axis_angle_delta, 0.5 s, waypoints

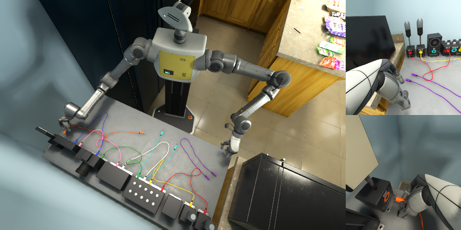R 570 -714 57, 54 9 -84, -23 -94 -25, 0, tips 18 43 121, 19 65 123, 7 48 68, -11 46 60. L 514 402 162, 10 -36 -93, -97 -26 0, 10, tips 17 -32 123, 18 -70 124, 7 -47 81, -11 -43 71. Base. Camera 892 105 1229, -47 -6 -88, -20 98 4

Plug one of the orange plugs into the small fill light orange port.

right position: 1.2 -0.6 -1.0; rotation: -0.56 -0.07 -0.83 1.1; thumb: 0.2 2.8 -1.7; index: 0.7 -3.4 -2.3; middle: 0.0 0.1 -0.1; ring: 0.0 0.1 -0.1
left position: 0.0 0.0 0.0; gripper: 1.1; thumb: 0.0 0.0 0.0; index: 0.0 0.0 0.0; middle: 0.0 0.0 0.0; ring: 0.0 0.0 0.0
base: 0.0 0.0 0.0
